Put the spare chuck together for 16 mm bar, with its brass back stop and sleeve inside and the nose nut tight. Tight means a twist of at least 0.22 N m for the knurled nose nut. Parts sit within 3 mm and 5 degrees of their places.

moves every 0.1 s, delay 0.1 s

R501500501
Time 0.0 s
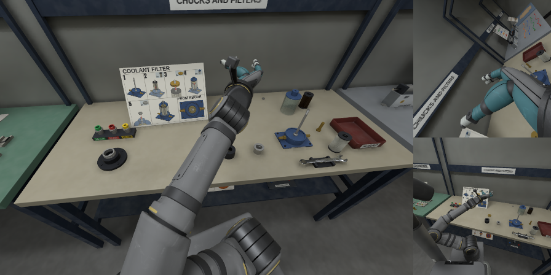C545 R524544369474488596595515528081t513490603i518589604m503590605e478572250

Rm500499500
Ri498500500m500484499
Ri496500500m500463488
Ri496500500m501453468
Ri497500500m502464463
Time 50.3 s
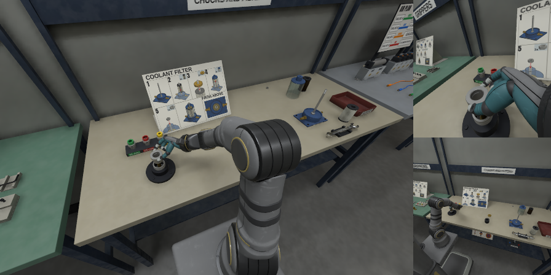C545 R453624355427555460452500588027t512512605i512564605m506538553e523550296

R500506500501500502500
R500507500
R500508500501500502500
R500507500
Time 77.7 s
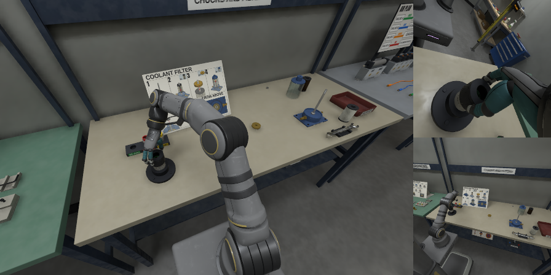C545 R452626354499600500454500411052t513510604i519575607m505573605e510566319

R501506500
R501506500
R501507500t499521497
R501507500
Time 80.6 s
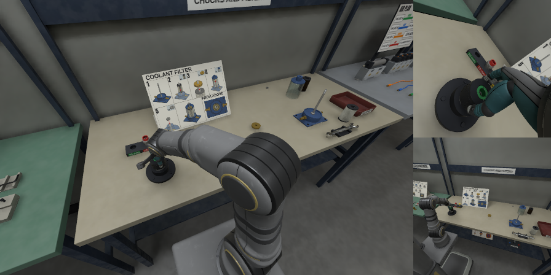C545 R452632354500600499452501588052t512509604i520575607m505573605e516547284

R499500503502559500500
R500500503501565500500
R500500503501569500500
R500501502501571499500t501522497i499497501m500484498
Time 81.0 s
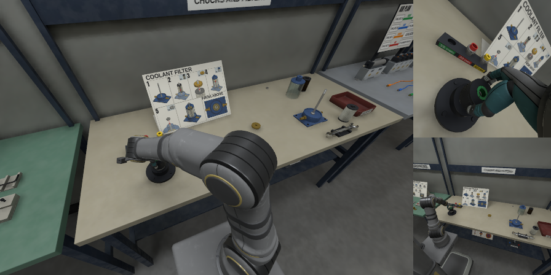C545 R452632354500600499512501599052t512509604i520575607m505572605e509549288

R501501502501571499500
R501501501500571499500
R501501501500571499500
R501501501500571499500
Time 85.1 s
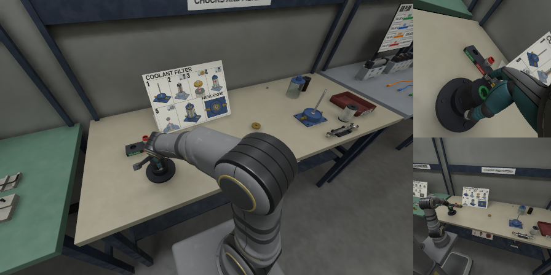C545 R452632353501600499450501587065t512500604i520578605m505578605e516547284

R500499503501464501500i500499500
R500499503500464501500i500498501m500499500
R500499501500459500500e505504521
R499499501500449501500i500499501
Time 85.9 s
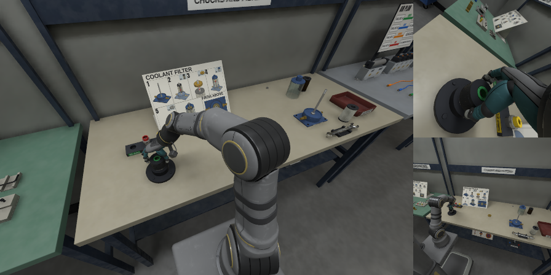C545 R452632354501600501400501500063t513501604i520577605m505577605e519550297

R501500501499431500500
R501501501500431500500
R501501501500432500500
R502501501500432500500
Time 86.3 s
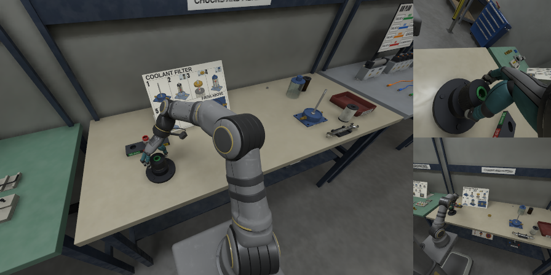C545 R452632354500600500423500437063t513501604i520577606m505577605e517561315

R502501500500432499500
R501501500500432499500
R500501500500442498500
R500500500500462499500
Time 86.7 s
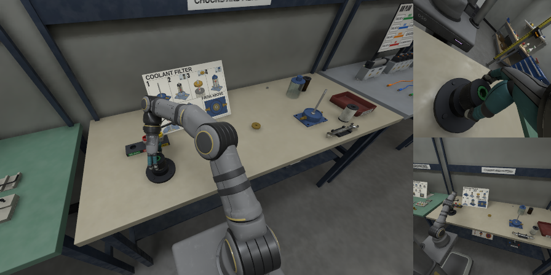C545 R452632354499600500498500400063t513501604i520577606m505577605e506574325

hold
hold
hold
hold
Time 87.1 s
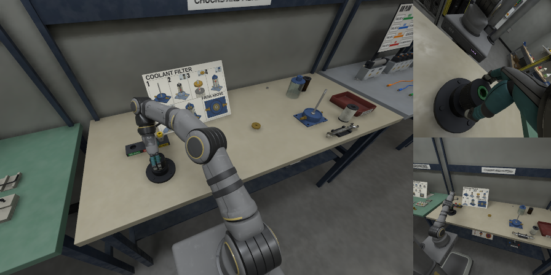C545 R452632354499600500521500402063t513501604i520577606m505577605e500579325

R501500500501501499500t500503500i500499500m500498500
R501500500501502499500t500506500i500496500m500495500
R501500500500503500500
R500499500500503500500t500506500i500496500m500495500
R500499500500504500500t500500501i500496500m500495500
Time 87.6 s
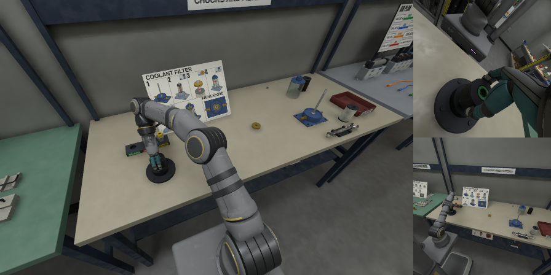C545 R452632354500600500520500402056t513505604i520574606m505573605e500579325

R500499500500506500500i500496500m500500499
R501500500500510500500t500506500i500499500m500498499
R501500501500516500500t501517499i499495500m500494499
R501500501500532500500t502525496i499490499m500489498
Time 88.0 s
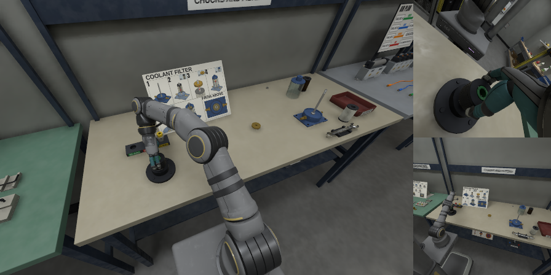C545 R452632354500600500514500401055t512505605i521572605m505573605e501578325

R500499500500549501500t503526495i499488499m500487498
R501499500500562501500t502526495
R501499500500567501500i498488499m499486498e535457473
R500499500500569500500m499487498
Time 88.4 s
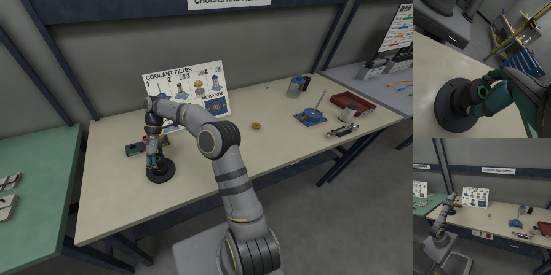C545 R452632354500600501469501405051t513508605i521572605m506572605e509571323

R500499500500569500500
R500499500500570500500
R500499500500569501500
R500499500500569501500
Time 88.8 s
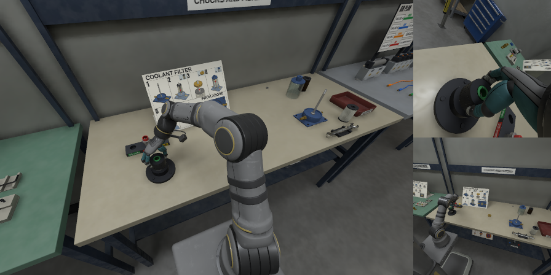C545 R452633354501600500411501454051t513507605i520571605m505571605e517557311

R501499500501568500500
R501499501501561500500
R501500501501554500500
R501500501501547500500
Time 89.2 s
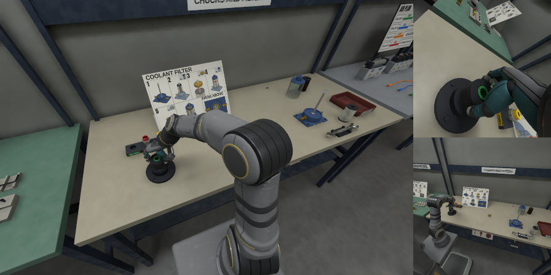C545 R452633354501600500404501528051t512507604i520571605m505571605e519549294

R500499500500542500500
R500499500500538500500
R500499500500536500500
R500499500501535500500
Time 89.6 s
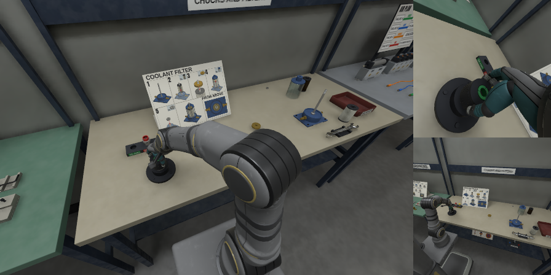C545 R453633354501600499430501571051t512508604i520572605m505572605e518547286

R500500501501540500500e488502496
R500499501501547500500
R500499502501554499500
R500499502501561499500
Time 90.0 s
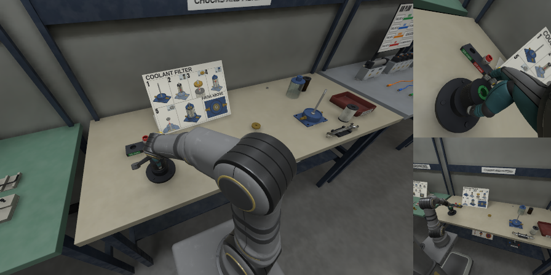C545 R452633354499600499467501594051t512508604i520572605m505572605e515548284

R500499502501566499500
R500499502501569499500
R500499501501569499500
R501499501500569499500
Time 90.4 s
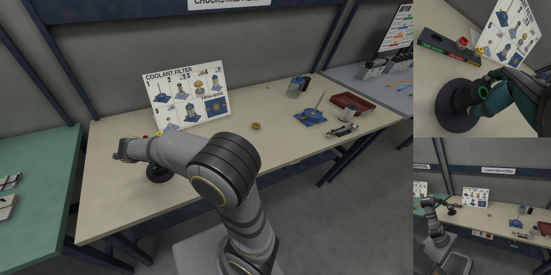C545 R452632354499600500536501593051t512508604i520571605m505572605e504551289

R501499501500569499500
R501499501500570499500
R501499501499570499500
R501499501499569499500
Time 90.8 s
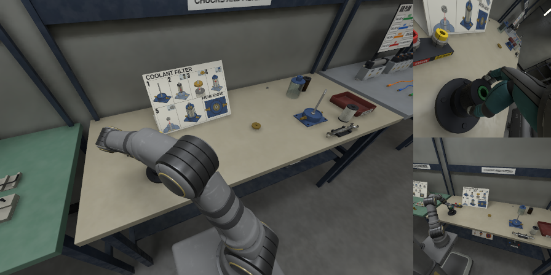C545 R452633354499600501591500541051t512508604i520571605m505572605e490561296

R501499500499559499500
R501499500499539499500
hold
hold
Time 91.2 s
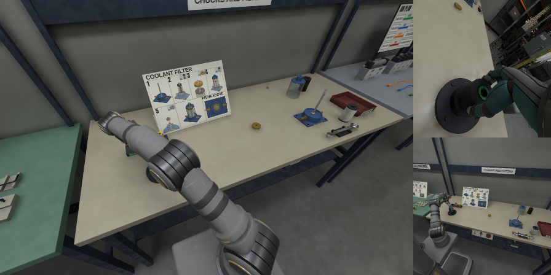C545 R452633354500600501598500479051t512508604i520571605m505572605e483572305

hold
hold
R501499500500498500500t503521497i499490499m501489498
R501499500500494500500t501508500i499496500m500496500
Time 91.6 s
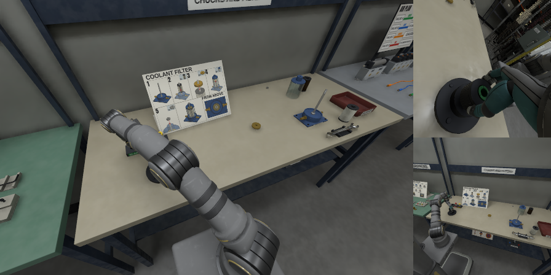C545 R452633354501600500595499470051t512508604i520571605m505572605e483573306

R501499500500485500500t500499500i500501500m500501500
R501499501500473500500t499499500i500501500
R501499501500458501500t499499500i500502500m500502500
R501499500500444501500t499499500i500502500m500502500
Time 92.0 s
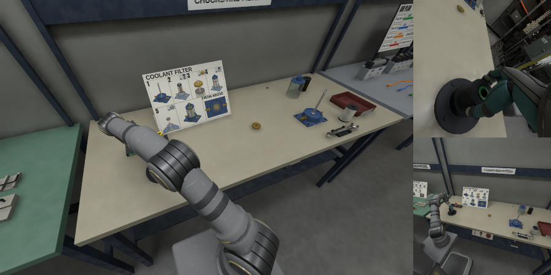C545 R452633354500600500599500488055t513505604i520573605m505573605e483571304

R501499500500436500500t499495500i500505500m500505500
R500499499500432499500t500494500m500506500
R500499500500431499500t500496500i500502500m501503500
R500499499500430500500t501499500m501500500
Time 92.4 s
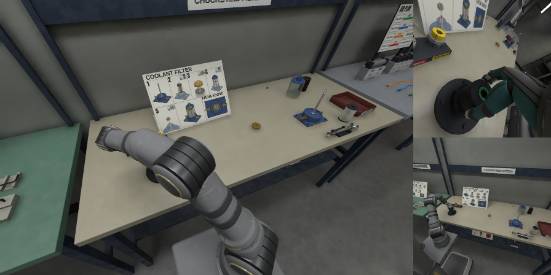C545 R452633354500600500584500555065t512501605i520578605m505579605e490560296

R501499500500431500500t501501500
R501499500500431500500
R501499500500431500500
R501500499500433501500
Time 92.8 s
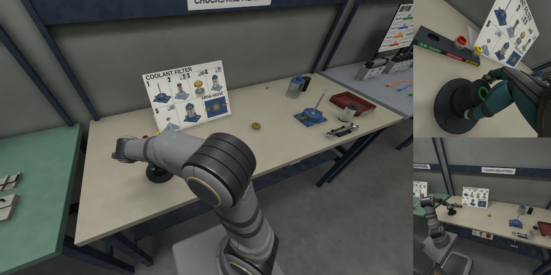C545 R452633354501600500520500598064t513501605i520577605m506578605e504551288

R501499499500442501500
R501499501500453501500
R500499502500461501500
R501499503500464501500
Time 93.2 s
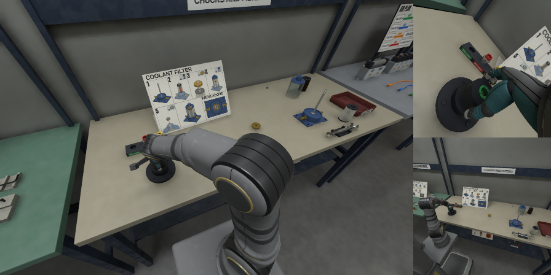C545 R452633353501600499462501593064t513501605i520577605m506578605e515547284

R501499502500465501500
R501499502501465500500
R500499502501465500500e505502515
R499499501500462501500
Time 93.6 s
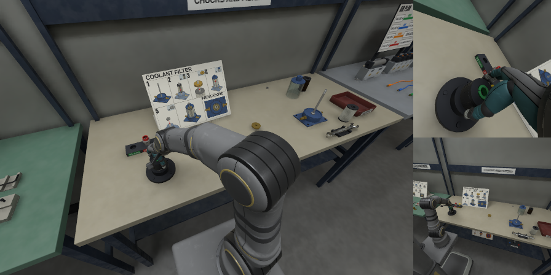C545 R453633354501600500426501568064t513501605i520577605m506578605e517547285

R499499501500452501500
R499498501499442501500
R499498501500434502500
R500498501499431501500e500523555
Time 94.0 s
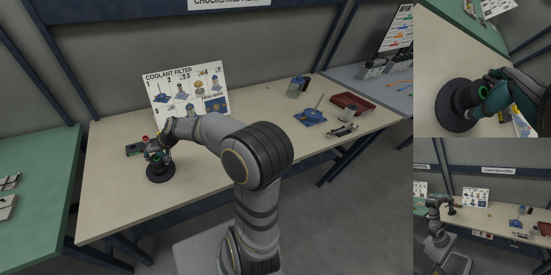C545 R452633354502600500402502520064t513501605i520577605m506578605e518549293

R501499501499430501500
R501500501499430500500
R502501501499431500500
R502501501500431500500
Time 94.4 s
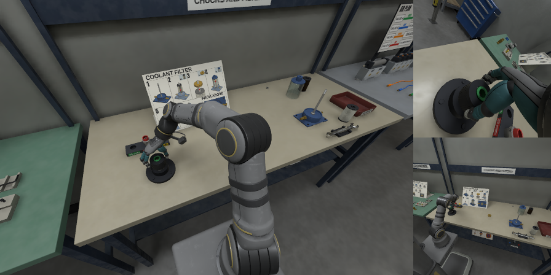C545 R452632354500600501416500445064t513501605i520577605m506578605e518557310

R502501501500431500500
R501501501500431499500
R501501500500431499500
R500501500500436498500
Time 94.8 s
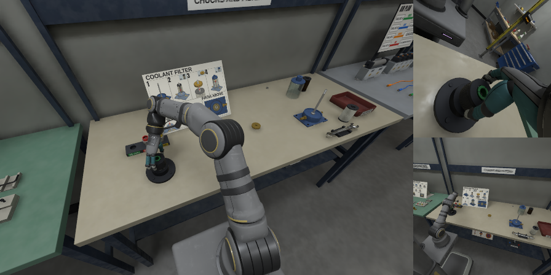C545 R452632354499600500479500402064t513501605i520577605m506578605e509571323

R500500500500455498500
hold
R501499499500491499500
R501500499
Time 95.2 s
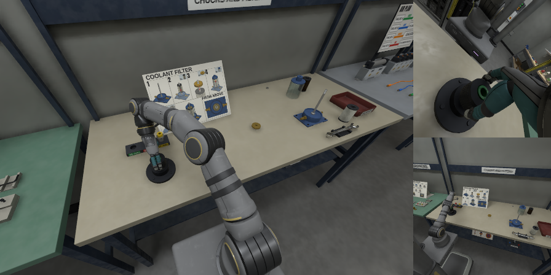C545 R452633354500600500527500404064t513501605i520577605m506578605e499580325

hold
Ri500499500
R500500500501501500500t500505500i500495500m500495500
R501499501501502500500i500495500
R501499501t500505500i500495500m500495500
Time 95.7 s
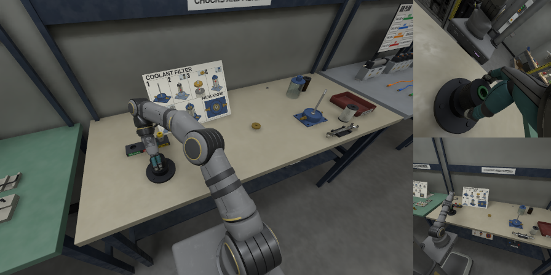C545 R452633354500600500528500404062t513502605i520576605m506577605e499580325

R501499501500503500500t500504500i500495500m500495500
R501500500500504500500t500501500i500499500m500495500
R501500500500505500500t500506500i500497500m500497499
R500500500500508500500t501516499i499492500m500493499
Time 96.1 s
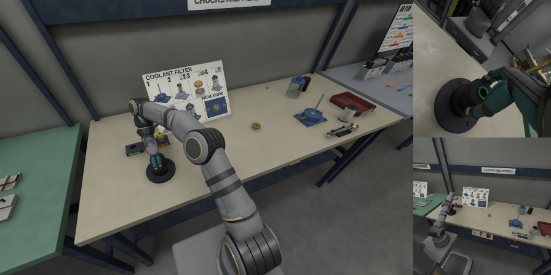C545 R452633354500600500525500403054t513505604i520572605m506572606e499579325

R500499501500512500500t502526497i499488500m499489498
R500499501500526501500i499488499
R501499500500544501500t503526496i499486499m499487498
R501499500500559501500
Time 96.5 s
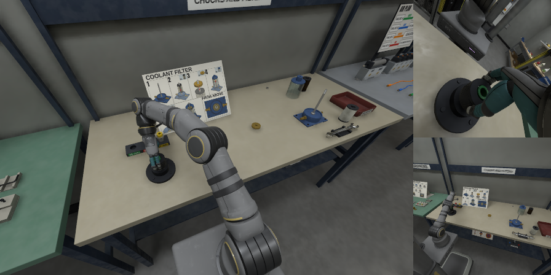C545 R452633354501600501512500401051t512508605i520572605m505572605e501578325

R501499500500567500500
R501499500500571500500
R501499500500572501500
R501499500500572501500
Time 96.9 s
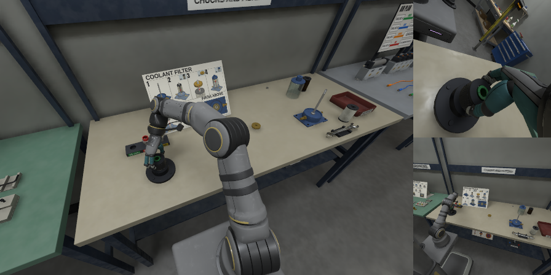C545 R452633354501600501446501416051t513507605i520571606m505571605e513566320

R501500500500571501500
R501500500500571501500
R501500500500571500500
R501500500500566500500
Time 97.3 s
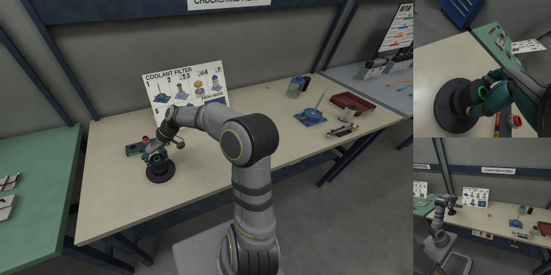C545 R452633354500600500402501481051t513507605i520570606m505570605e519554305

R501500500500557500500
R501500500501550500500
R501500500501544500500
R500500500501540501500
